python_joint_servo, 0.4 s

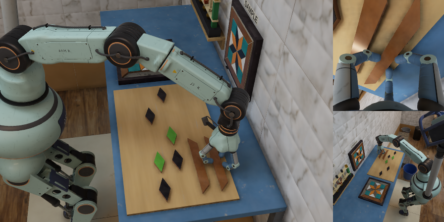R joints 28 63 47 2 67 -29, 559 -320 12, -9 0 -100, 100 1 -9, 32, tips 0 -27 133, 19 13 131, -19 13 131. Torso joints 254. Base. Camera 249 -1085 1003, 13 71 -69, 99 -17 1
arm.servo_j([0.482, 1.093, 0.814, 0.031, 1.174, -0.504])
arm.gripper.move(0.032)
arm.move_thumb(0.000, -0.027, 0.133)
arm.move_index(0.019, 0.013, 0.131)
arm.move_middle(-0.019, 0.013, 0.131)
torso.move(0.254)
base.move(0.000, 0.000, 0.000)

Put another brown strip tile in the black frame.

arm.servo_j([0.481, 1.072, 0.830, 0.032, 1.178, -0.503])
arm.gripper.move(0.017)
arm.move_thumb(0.000, -0.023, 0.131)
arm.move_index(0.018, 0.010, 0.130)
arm.move_middle(-0.019, 0.011, 0.130)
